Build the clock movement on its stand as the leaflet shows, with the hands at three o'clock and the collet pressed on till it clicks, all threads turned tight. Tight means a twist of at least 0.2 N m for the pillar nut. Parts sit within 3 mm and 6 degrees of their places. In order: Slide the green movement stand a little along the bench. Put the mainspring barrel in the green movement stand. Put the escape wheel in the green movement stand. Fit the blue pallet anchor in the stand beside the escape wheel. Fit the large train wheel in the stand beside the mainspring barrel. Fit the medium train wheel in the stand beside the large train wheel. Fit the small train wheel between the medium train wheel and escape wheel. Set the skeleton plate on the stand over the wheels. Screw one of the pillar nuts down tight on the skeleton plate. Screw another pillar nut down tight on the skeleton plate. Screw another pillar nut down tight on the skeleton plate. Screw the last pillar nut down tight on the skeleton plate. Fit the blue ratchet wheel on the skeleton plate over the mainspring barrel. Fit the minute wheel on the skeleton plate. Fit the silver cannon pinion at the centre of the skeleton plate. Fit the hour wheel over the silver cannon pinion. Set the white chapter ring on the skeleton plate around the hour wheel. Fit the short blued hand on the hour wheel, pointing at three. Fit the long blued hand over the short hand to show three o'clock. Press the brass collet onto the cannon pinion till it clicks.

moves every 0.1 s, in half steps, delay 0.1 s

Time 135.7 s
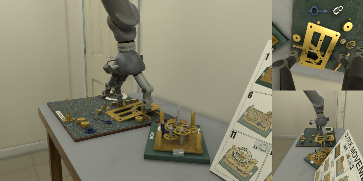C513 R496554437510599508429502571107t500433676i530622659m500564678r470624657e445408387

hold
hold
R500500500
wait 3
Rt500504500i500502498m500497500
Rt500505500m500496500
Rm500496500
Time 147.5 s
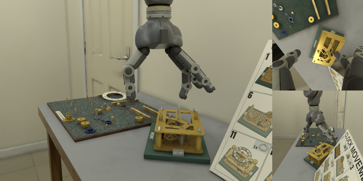C513 R513533389501600499599499510112t500431676i530622659m500566679r470624657e436400385

Rt500493502i500494505m500507501
Rt500488503i500486511m500516501
Rt500480500i500478514m500519500
Rt500487500i500481511
Ri500486507m500508499
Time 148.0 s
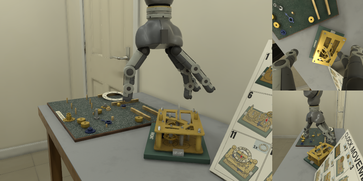C513 R513533389501600499599499510140t500419678i530608670m500582679r470624657e436400385

Rt500494498i500490503
Ri500494502
hold
R493500503t500507500i500491501m500492500
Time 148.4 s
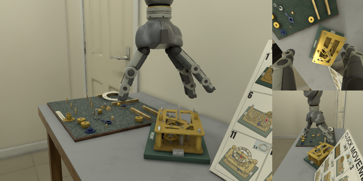C513 R513533389501600499599499510152t500410676i530591678m500590678r470624657e436400385

R482502507500498500500t500512500i500487500m500488500
R459506512t500511500i500489500m500490500
R432508521t500509499i500490499m500490499
R412510529500498502500t500507499i500489499m500490499
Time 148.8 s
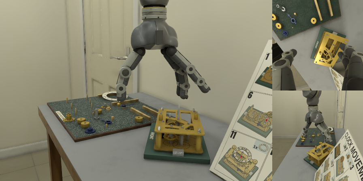C513 R508534390501600499599499511137t500419677i530579678m500579679r470624657e433399385

R402512531t500506500i500489500m500490500
R399514532500498500500t500506500i500488500m500489500
R397514532500498500500t500507500i500487500m500488500
R402512531502498502500t500508500i500488500m500489500e441488500
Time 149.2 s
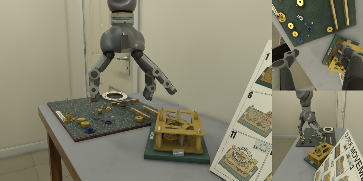C513 R485537397501600499599499512114t500427676i530563678m500565678r470624657e417393385

R412512529t500508499i500488500m500488500
R426514523500498502500t500509499i500488500m500488500
R441522518500498502500t500509500i500488500m500488500
R459528512t500510500i500488500m500488500
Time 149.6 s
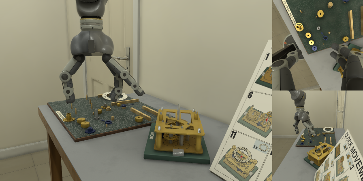C513 R466540403501600499599499514090t500437676i530548678m500550678r470624657e407393386

R480528508t500511500i500488500m500488500
R491522504t500511500i500488500m500488500
R498510500t500511500i500489500m500488500
Rt500512500i500495500m500495500
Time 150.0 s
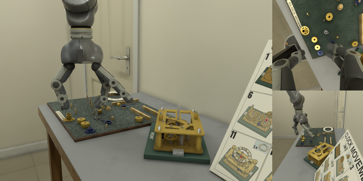C513 R462545405500600499599500514064t500448676i530534678m500536678r470624657e408395388

Rt500512500i500496500m500495500
Rt500512500m500497500
Rt500512500
Rt500502500i500498500m500497500
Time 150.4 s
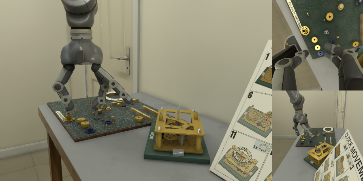C513 R462545405500600500599500514047t500460676i530529678m500530678r470624657e408395388

Rt500505499i500495499m500494499r500496504
Rt500502500i500499500m500499500r500501500
Rt500507499i500497499m500497499r500498502
Rt500503500i500503500m500503500r500501499
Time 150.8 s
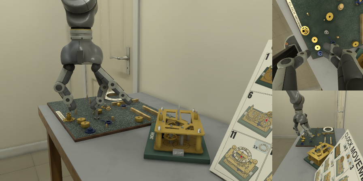C513 R462545405500600500599500514036t500466676i530526678m500526678r470623658e408395388

R500504500r500502498
R500512500502498500500i500503501
R502526498
R502538498r500503497
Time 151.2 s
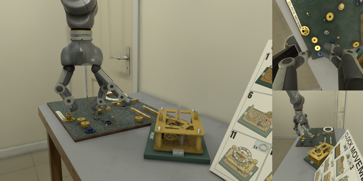C513 R462546405500600500599500514035t500469676i530528678m500528678r470622659e409395388

R502542500
R500538500
R500528500
R500520498
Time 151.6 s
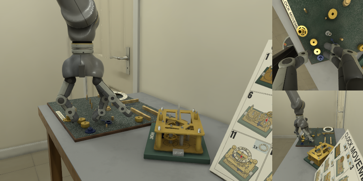C513 R462556405500600500599500515036t500469676i530529678m500528678r470622659e415401393

R500512498
hold
hold
hold
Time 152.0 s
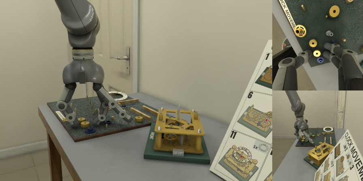C513 R463558404500600500599500515036t500469676i530529678m500528678r470622659e416402393

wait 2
R500500500t500508500i500491500m500492500r500503498
Rt500501500i500499500m500499500
Rt500504499i500496499m500497499r500500499
Rt500504500i500494500m500496500r500501499
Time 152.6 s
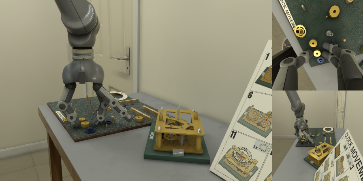C513 R462558404500600500599500515029t500472675i530525678m500525678r470623658e416402393

Ri500495500m500496500
Ri500496501m500497501
Rt500504500i500497500m500496500
Rt500501500i500499500m500499500
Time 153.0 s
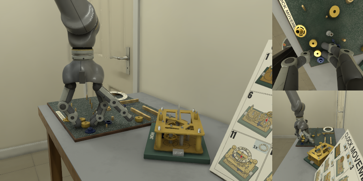C513 R462558404500600500599500515023t500476676i530520678m500522678r470625657e416402393

Rt500503499i500498499m500498499r500498502
Rt500505498i500496498m500496498r500493506
Rt500507498i500495498m500494498r500493506
Rt500506498r500492506
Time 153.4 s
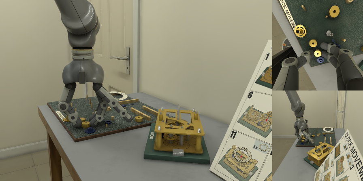C513 R462558404500600500599500515021t500477675i530517677m500521678r470621660e416402393

R500494500t500506498i500497499m500493498r500492506
R500484500r500492506
R498468500r500492505e475484491
R498452500r500492505
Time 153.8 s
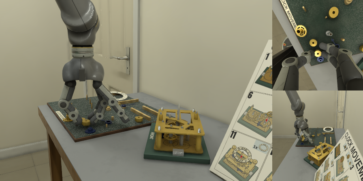C513 R462554404500600500599500515020t500478675i530513676m500522678r470610668e414400392

R500448500r500492505
R502458500r500492505
R502474500
R500488500
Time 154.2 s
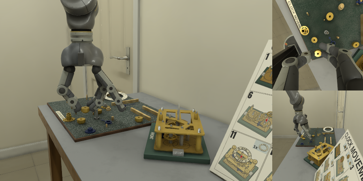C513 R463546405500600501599500515020t500478675i530513676m500522678r470602674e410395388

hold
hold
hold
R510498500500496500500
R525494499500492500500
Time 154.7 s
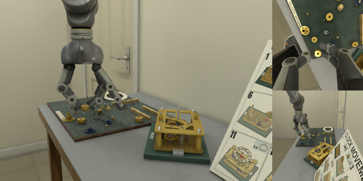C513 R462545405500600500599500515020t500478675i530513676m500522678r470600675e409394387

R545488499500488500500
R563482501500482500500
R580478500500476500500
R594476499500472500500
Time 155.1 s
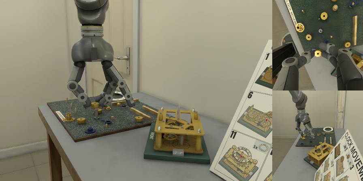C513 R471542405500600500597500524020t500478675i530513676m500522678r470600675e414395387

R598476498500472500500e551514498
R596474499500472500500
R594474501500472498500
R594474499500472498500
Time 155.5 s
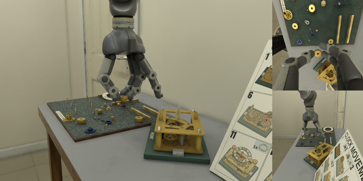C513 R492537405499600500590501544020t500478675i530513676m500522678r470600675e426397386

R584478499500476500500
R572482498500480500500
R557494500500482498500
R545506499500486498500
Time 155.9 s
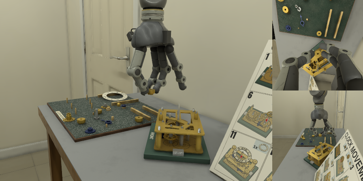C513 R513532404499600500578501562020t500478675i530513676m500522678r470600675e439401384

R527518499500492500500
R512522500
R504514501500498498500
hold
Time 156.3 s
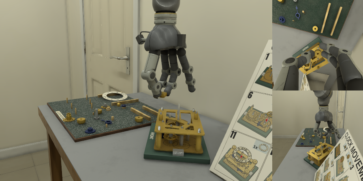C513 R518536404499600499575501566020t500478675i530513676m500522678r470600675e444405385

hold
hold
hold
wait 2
R500506500
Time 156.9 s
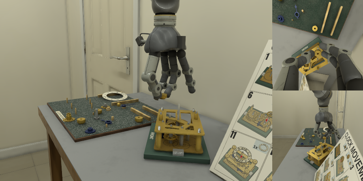C513 R518536404500600500574500567020t500478675i530513676m500522678r470600675e443405385

R500512500
R500520500
R500524500
R500522498
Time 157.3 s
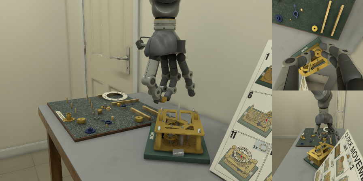C513 R518539405500600500575500567020t500478675i530513676m500522678r470600675e444406385

R500516498e502510509
R500512498
R500510500
R500506500
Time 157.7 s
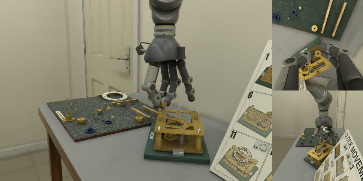C513 R518543404500600500575500567020t500478675i530513676m500522678r470600675e445408387

hold
R500500500502500498500
hold
R500498500500500500500
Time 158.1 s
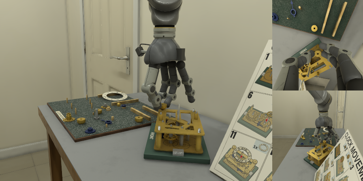C513 R518543404501600500575499567020t500478675i530513676m500522678r470600675e446409387

hold
hold
R500500500t500504499m500494498
R504502503t500501500m500498500
R512502511t500499500i500501500m500501500
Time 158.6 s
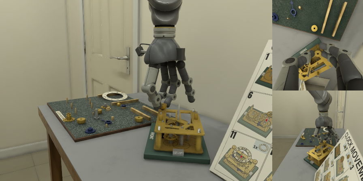C513 R518543404500600500574500567020t500478675i530513676m500522678r470600675e446409387

R518504520t500498500i500502500m500503500
R510504533500500500500t500500499i500503500
R490502537i500503500m500502500
R468502508t500508498
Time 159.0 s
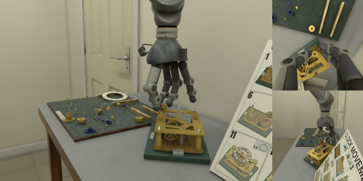C513 R519544407500600500575501567032t500468677i530515676m500523678r470600675e447411388

R455500468t500509498
R480498457t500504499i500504501r500507496
R515498466t500501500i500506501r500514491
R530502463t500499500r500514491
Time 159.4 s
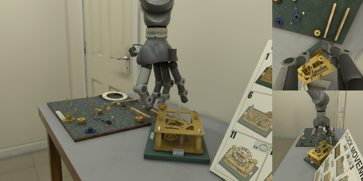C513 R513544405501600501574499567029t500475675i530517676m500528679r470601674e443407387

R530502461i500503501m500492499r500510493e520508494
R538500492m500490498
R547500530m500491498
R523502539m500498499r500502499
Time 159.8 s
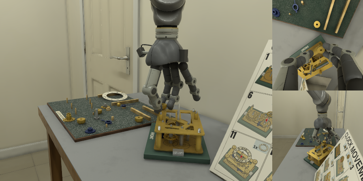C513 R520544400500600501574499567027t500474675i530524678m500525679r470615665e448409385

R485500534i500501500m500501500r500505496
R467498540m500502500r500504497
R466502546r500502498
R460502516t500509499r500505496
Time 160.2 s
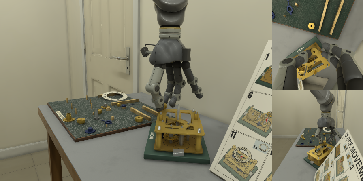C513 R519544408500600500574500567033t500467677i530524678m500523678r470618663e446411389

R455500472t500510498
R481498455t500504499r500505496
R516498464t500500501r500503497
R532502464t500498500e520506492
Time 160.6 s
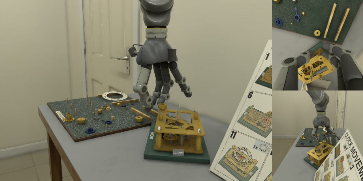C513 R513544405501600501574499567028t500475675i530524678m500527678r470621660e443407387

R530502461m500493499
R539500490t500499500m500491498
R547498530m500491498
R522502541m500497499
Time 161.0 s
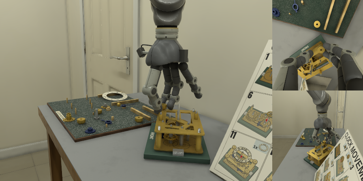C513 R520544400500600500574500567028t500474676i530525678m500525678r470623659e448409385

R484502536m500501500r500501499
R467498540m500502501
R466500546t500505499
R458502516t500509498
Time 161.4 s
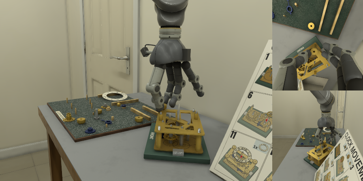C513 R520544406500600500574500567033t500466677i530524678m500523678r470623658e447411388

R453500470t500510498
R481498455t500504499e492480488
R517498465t500501500r500501500
R532502464t500499500
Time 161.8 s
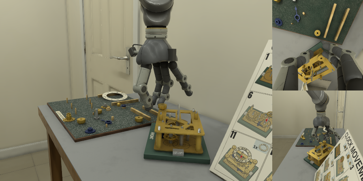C513 R513544405501600501574499567029t500475676i530524678m500527679r470624658e443407387

R531502459m500493498
R539500490m500491497
R546500532t500499500i500499500m500491497
R522502541m500497499
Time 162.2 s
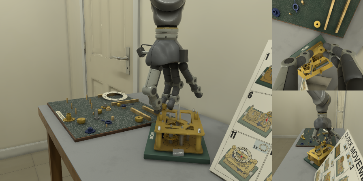C513 R520544400500600501574499567027t500474676i530526678m500525678r470625657e448409385

R485500534m500501501
R468498538
R466502546t500505499
R460502516t500509498
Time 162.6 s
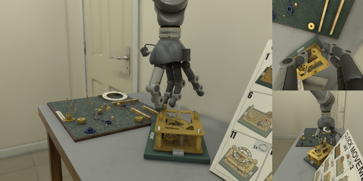C513 R519544408500600500575500567033t500467677i530524678m500524678r470625657e446411389

R455500470t500509498e473470492
R481498455t500504499
R516498464t500500501
R532502464
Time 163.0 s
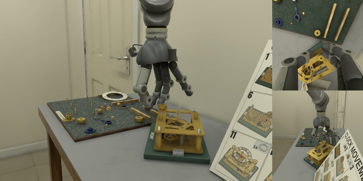C513 R513544405501600501574499567029t500475675i530524678m500527679r470624657e443407387

R531502459t500499500m500493498
R539500490m500491498
R546500532m500491498
R522502541m500497499
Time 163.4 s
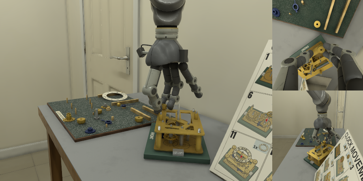C513 R520544400500600500574499567028t500474676i530526678m500525678r470624657e448409385

R485500534m500501500
R467498540
R466500546t500505499
R460502516t500509498e470486508
